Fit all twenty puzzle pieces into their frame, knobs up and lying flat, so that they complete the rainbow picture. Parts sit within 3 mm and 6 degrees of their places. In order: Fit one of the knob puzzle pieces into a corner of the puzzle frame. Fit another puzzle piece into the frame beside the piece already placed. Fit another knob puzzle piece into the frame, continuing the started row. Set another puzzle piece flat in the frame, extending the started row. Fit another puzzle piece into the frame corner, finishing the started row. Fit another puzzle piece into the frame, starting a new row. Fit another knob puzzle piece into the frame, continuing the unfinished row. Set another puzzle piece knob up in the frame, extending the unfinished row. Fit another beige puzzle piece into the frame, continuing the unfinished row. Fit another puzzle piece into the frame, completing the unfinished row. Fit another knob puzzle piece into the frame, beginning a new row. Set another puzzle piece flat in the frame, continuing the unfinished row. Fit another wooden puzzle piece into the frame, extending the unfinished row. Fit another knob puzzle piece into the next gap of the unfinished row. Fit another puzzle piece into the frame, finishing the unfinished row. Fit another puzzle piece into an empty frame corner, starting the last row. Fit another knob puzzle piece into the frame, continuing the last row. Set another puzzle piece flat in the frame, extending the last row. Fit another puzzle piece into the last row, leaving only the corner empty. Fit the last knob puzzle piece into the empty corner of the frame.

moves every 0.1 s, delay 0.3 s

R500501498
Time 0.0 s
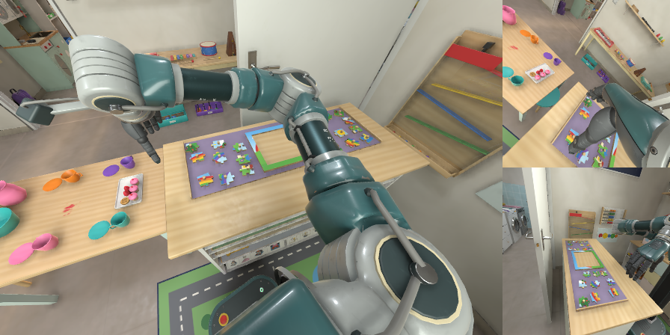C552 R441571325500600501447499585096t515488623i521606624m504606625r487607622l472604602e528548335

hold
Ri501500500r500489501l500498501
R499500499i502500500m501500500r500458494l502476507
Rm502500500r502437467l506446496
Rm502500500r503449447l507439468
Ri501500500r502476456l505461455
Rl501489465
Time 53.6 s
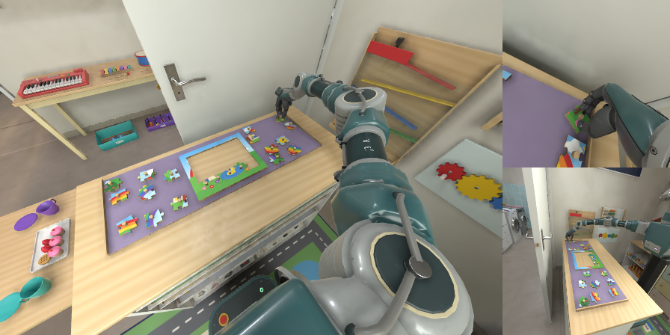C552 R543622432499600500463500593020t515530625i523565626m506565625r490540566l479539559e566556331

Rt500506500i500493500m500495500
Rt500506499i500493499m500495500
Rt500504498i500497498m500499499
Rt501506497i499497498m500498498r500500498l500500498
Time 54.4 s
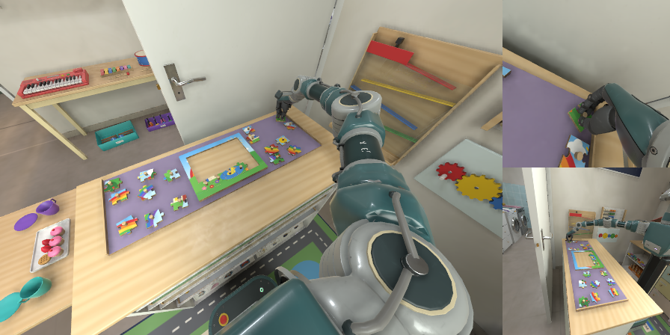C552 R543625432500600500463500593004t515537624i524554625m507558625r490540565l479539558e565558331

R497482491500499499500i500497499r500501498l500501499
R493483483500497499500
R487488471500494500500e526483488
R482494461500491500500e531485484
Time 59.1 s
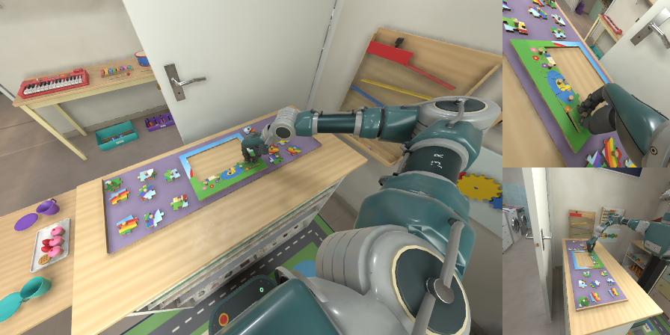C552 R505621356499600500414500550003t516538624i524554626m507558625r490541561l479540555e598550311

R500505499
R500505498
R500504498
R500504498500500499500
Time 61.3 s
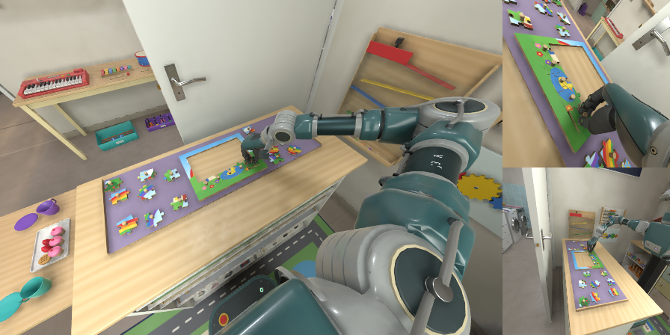C552 R505622356502600506412499547003t515538624i524554626m506558625r490541561l479540555e598550311

R500502498
hold
hold
Rt500503499m500498499
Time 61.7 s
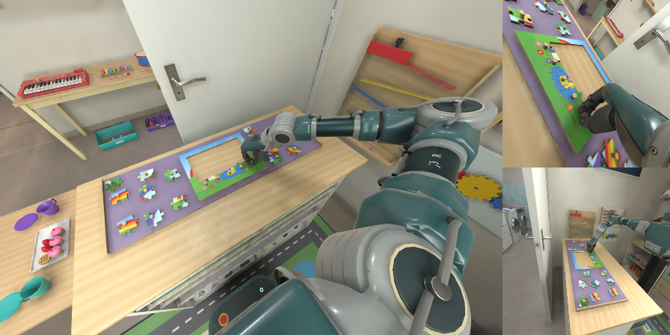C552 R505623356502600506412499547003t515538625i524554626m506558626r490541561l479540555e598550311

Rt500501500i500499500m500499500
Rt500499500i500501500m500501500
Rm500501500
Rt500498500i500502500m500502500
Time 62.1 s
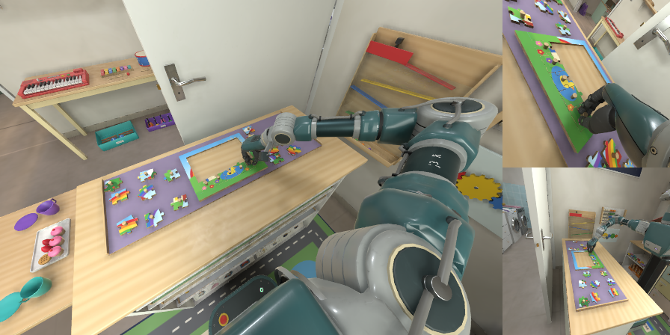C552 R505623356502600506412499547003t515538625i524554626m506559626r490541561l479540555e598550311

Rt500497500i500503500m500502500
Rt500494500i500508500m500505499r500500501l500500501
Rt500491500i501512500m500506499r500500502l500500502
Rt500491499i500511499m500504499r500499503l500500503
Rt501493499i500508499m501500500r500499503
R500500499t501498500i499502500r500499503l500500502
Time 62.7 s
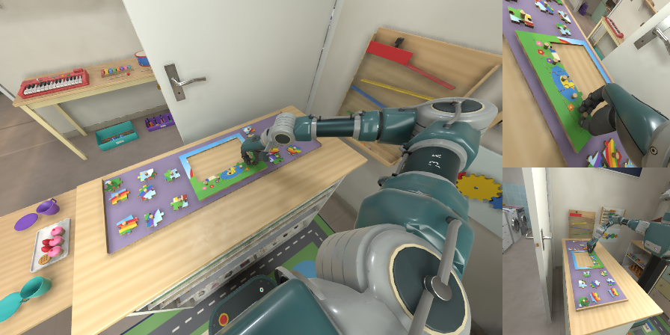C552 R505623356502600506412499547012t515534625i524559625m506563626r490541561l479540555e598550311

R500493500497499500500t500501500i500498500
R499485501494499501500t500503501i500496501
R499485507496499501500l500499501
R500490514498497501500
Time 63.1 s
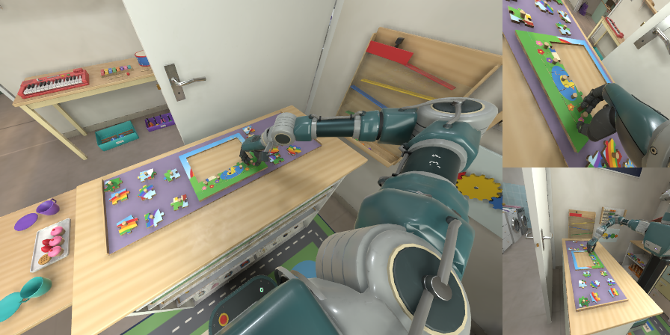C552 R505623356502600505411499546025t515527624i524568625m507565625r490540565l479540558e598550311

R500496528499494500500
R501499541500492500500
R501501552501491500500
R501500556501490500500
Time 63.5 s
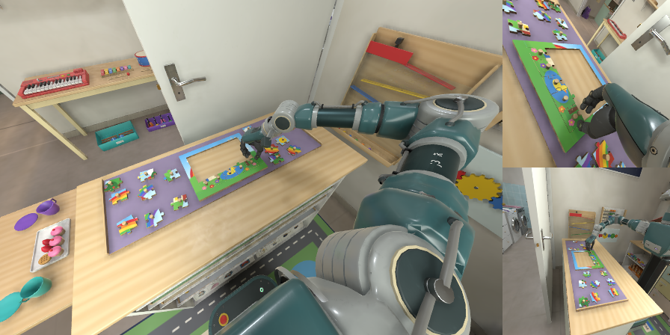C552 R505618361501600500410501543020t515529625i524565626m507564625r490540566l478539559e597549312

R501499550501490501500e468501522
R501499540501492501500
R501501526501495500500
R500505513501497500500
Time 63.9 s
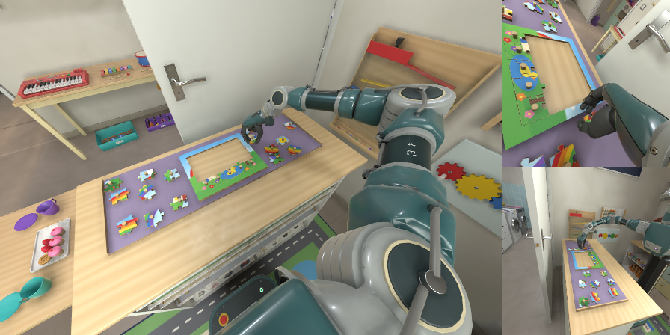C552 R506618383501600500405501530020t515529625i524565626m507564625r490540566l478539559e586549321

R500504505
hold
hold
hold
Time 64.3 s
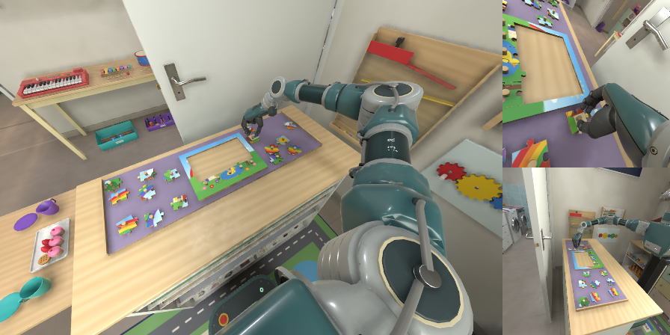C552 R506619394500600500403500523020t515529625i524565626m507564625r490540566l478539559e577551326

hold
R500504499
R501508499
R500511499
R500511498t500503500i500496500m500497500
R500509498t500506500i500494500m500495500
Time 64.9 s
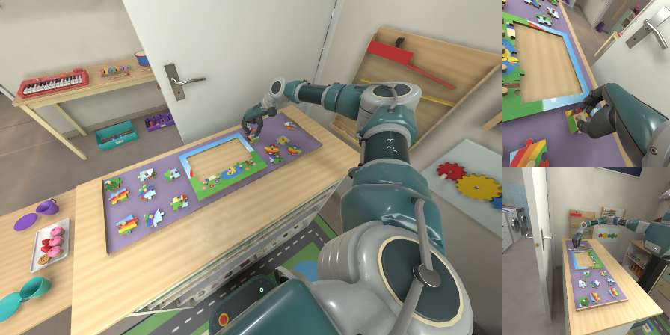C552 R506620394500600501403500523020t515529625i524565626m507564625r490540566l478539559e577551327

R500506499500500500500i500494500m500495500
Rt500506500i500494500m500495500
Rt500506500i500494500m500495500
R499500498t500506500i500494500m500495500
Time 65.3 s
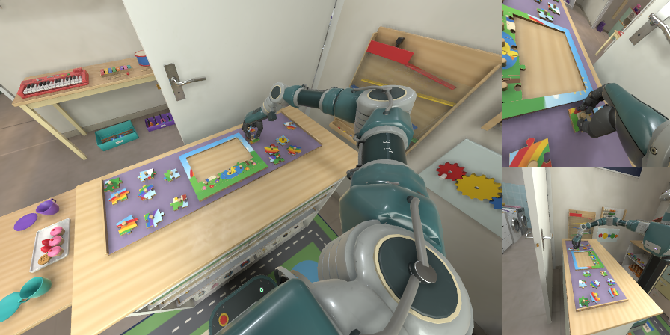C552 R507624394500600500403500523013t515533625i524560626m507561625r490540566l478539559e576553327

Rt500500499i500498499m499494500
Rt500506498i499496499m499498499
Rt501508497i499497498r500501498l501500498
R500499498r500500497
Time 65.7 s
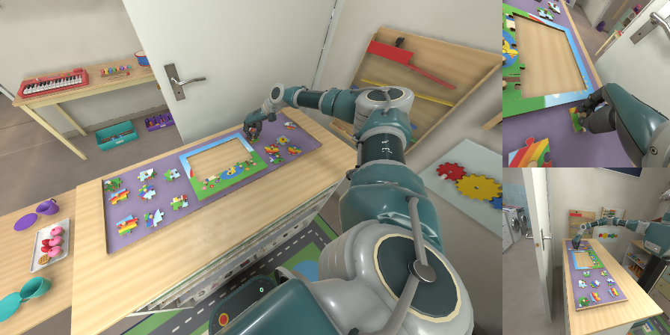C552 R506624394500600500403500523005t515536626i524556626m507556626r490540566l478539559e576553327

R500492498t501507498l501500497
R499485498i499496499m500498499r500500497
R495482494500504500500
R491484489500509499500l500501499
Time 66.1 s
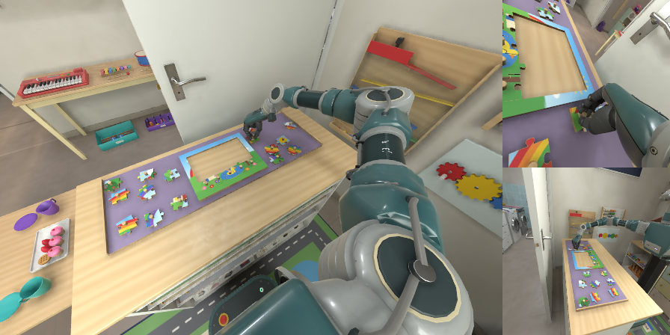C552 R506624394500600500403500523003t515537625i524555626m506556626r490540564l479539558e576553327

R484489481500516499500e508483495
R477495474500521499500e505480496
R475498472500523499500e500479498
R476500473499522500500e497486500
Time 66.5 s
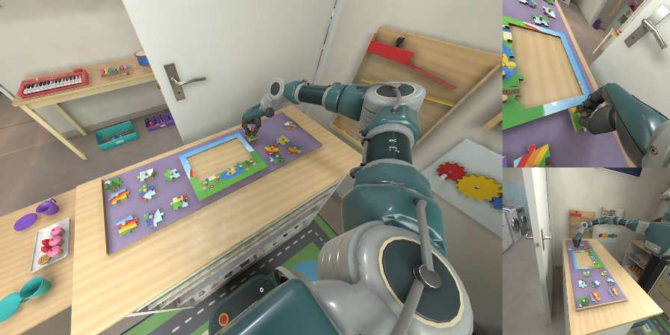C552 R504617391501600500405501532003t515537625i524555626m506556626r491540561l479540556e579548325

R477501473500522500500e497495501
R476501472500523499500e494505504
R474500471500525500500e489510507
R471500470501527500500e479508511
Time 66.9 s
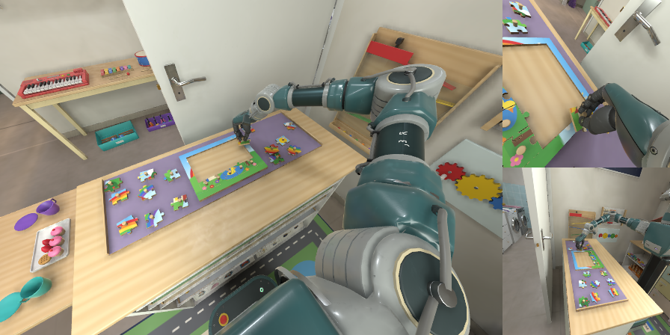C552 R494616381501600500418501558003t515537625i524555626m506556626r491540561l479540555e579542325

R469500467501529499500
R467500465501531499500
R467500464501532500500
R467500464500531500500e440498513
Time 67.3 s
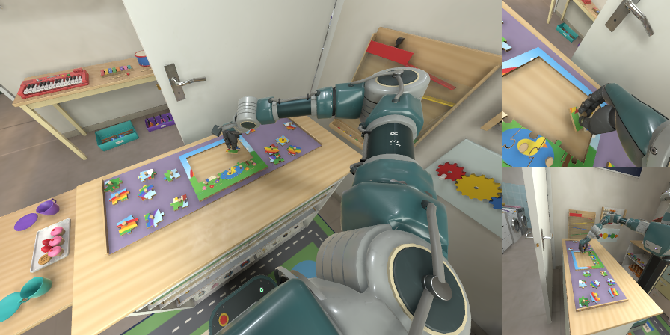C552 R483616369501600499444501583003t515537625i524555626m506556626r491540561l479540555e574545328

R467500464500531499500e436499510
R470500468500528499500e440501505
R476501473500523499500e450496500
R484504481500516499500e464499498
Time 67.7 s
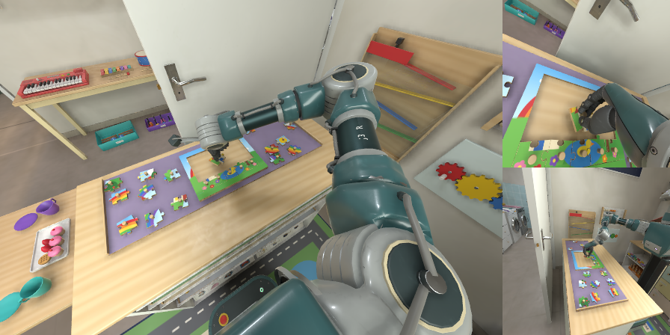C552 R469616354500600500487500599003t515537625i524555626m506556626r491540561l479540555e552544334

R490506489500510499500e477501498
R496509494e488505499
R499509497500502500500e496506500
R500507498e499503500
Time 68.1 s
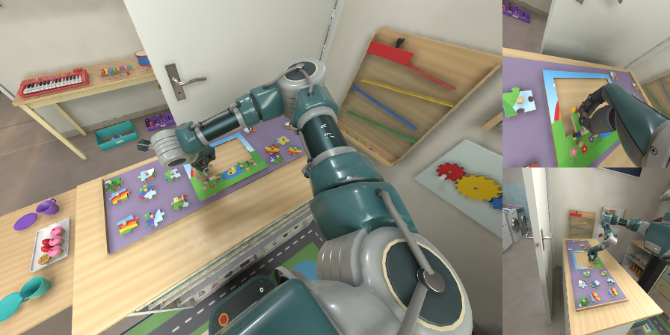C552 R458617342500600500523500597003t515537625i524555626m506556626r491540561l479540555e529545335

hold
R499501499
hold
hold
